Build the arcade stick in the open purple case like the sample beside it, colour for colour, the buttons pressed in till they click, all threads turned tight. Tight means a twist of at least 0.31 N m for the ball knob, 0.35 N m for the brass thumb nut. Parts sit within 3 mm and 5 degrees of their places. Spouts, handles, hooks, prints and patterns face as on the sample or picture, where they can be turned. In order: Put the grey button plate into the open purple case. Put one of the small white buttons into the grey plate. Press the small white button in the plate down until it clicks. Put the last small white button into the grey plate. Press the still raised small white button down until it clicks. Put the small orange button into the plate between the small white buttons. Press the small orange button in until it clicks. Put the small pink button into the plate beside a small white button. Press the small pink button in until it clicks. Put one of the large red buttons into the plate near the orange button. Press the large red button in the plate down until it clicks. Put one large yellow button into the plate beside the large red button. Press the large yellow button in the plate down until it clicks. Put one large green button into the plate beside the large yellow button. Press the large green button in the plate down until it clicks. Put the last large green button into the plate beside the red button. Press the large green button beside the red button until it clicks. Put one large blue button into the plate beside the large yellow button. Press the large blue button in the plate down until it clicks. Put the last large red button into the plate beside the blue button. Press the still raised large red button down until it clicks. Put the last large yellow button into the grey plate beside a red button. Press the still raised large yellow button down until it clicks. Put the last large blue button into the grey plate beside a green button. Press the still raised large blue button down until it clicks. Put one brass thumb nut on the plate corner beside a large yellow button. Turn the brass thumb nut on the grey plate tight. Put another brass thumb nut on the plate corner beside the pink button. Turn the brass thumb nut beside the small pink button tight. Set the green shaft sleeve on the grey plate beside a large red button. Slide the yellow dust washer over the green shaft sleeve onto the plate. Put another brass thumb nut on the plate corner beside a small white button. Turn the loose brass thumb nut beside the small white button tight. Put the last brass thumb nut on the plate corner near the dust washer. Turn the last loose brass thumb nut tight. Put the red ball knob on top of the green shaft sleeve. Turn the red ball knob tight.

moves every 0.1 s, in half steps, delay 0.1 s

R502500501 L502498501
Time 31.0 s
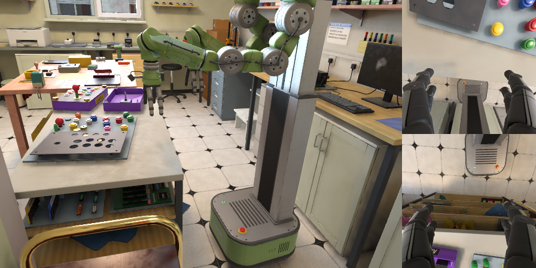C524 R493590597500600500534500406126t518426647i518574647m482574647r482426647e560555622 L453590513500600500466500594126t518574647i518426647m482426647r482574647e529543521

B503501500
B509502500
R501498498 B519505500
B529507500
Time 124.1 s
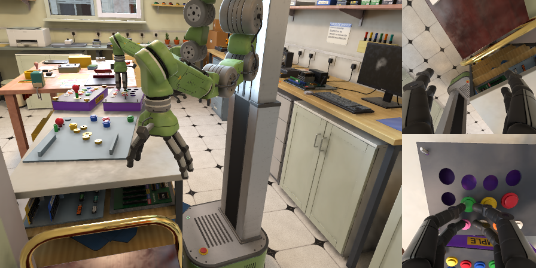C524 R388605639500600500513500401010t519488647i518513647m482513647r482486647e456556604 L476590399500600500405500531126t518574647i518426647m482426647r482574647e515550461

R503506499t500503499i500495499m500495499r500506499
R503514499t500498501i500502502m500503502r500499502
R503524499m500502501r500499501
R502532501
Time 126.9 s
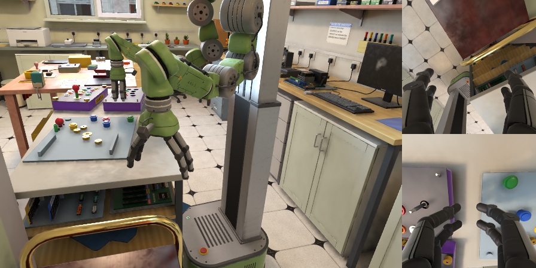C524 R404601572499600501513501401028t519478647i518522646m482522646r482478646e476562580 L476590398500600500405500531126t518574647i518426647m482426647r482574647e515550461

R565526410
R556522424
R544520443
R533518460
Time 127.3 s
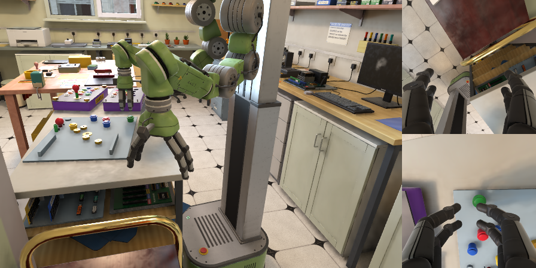C524 R417606554499600501513501401028t519478647i518522646m482522646r482478646e486567578 L476590398500600500405500531126t518574647i518426647m482426647r482574647e515550461

R518514477
R508510491
hold
hold
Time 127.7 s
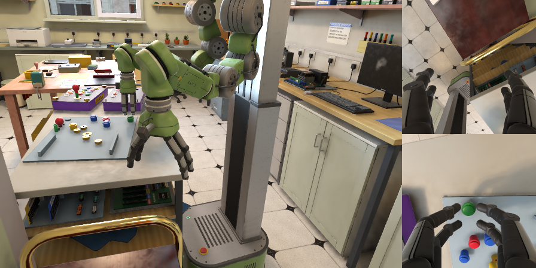C524 R420609550500600501513501401028t519478647i518522646m482522646r482478646e488569578 L476590398500600500405500531126t518574647i518426647m482426647r482574647e515550461

hold
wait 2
R503500503
hold
R501500503
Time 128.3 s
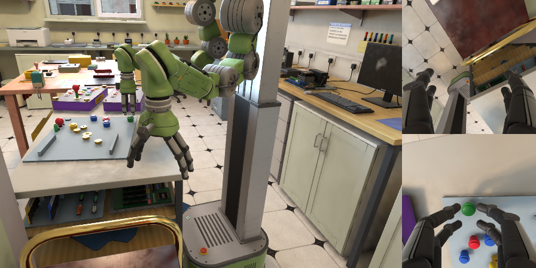C524 R420609550500600500513500401028t519478647i518522646m482522646r482478646e488569578 L476590398500600500405500531126t518574647i518426647m482426647r482574647e515550461

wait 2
R501508503
R501518503
R501526503
R502528501
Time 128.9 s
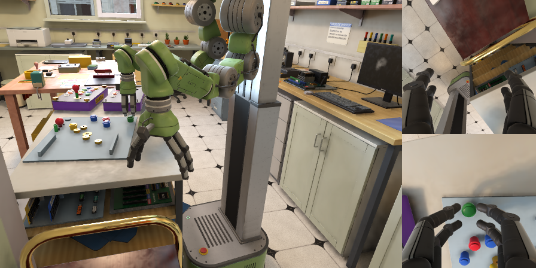C524 R420611550500600500513500401028t519478647i518522646m482522646r482478646e488570578 L476590398500600500405500531126t518574647i518426647m482426647r482574647e515550461

R501528503
R501522503t500503500i500498500m500498500r500502500
R502514501t500508500i500492500m500492500r500508500
R502508501t500504500i500497500m500497500r500503500
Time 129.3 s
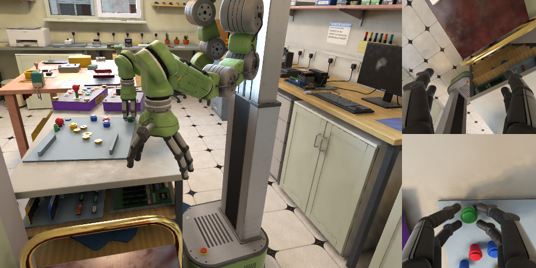C524 R420616550500600500513500401027t519478647i518522646m482522646r482478646e489573578 L476590398500600500405500531126t518574647i518426647m482426647r482574647e515550461

R502504501t500504498i500493498m500493498r500507498
Rt500502500i500498500m500498500r500501500
Rt500504500i500496500m500496500r500504500
Rr500502501
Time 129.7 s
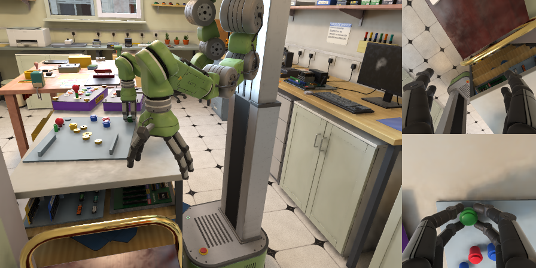C524 R420618550500600500513500401014t519485646i518515646m482516646r482484646e489574578 L476590398500600500405500531126t518574647i518426647m482426647r482574647e515550461

Rt500504501i500496501m500496501r500503501
Rt500501500i500499500m500499500r500501500
R500498504t500503498i500495498m500495498r500505498
R495486511t500506496i500491495m500490495r500510495
